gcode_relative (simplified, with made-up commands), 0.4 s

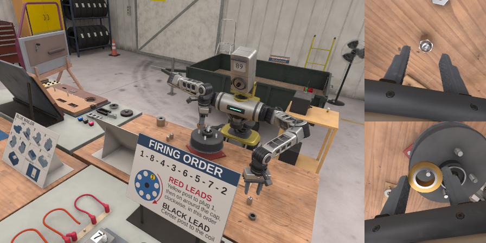R 371 -101 226, 1 -1 -100, -83 -55 0, 49. L 557 290 80, 0 0 -100, 54 -84 0, 45. Base. Camera 1434 422 865, -75 -46 -47, -55 83 6

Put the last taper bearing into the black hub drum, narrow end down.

T1 G91 G1 X-60.4 Y12.5 Z4.0 A0.2 B0.1 C8.8 S38.8
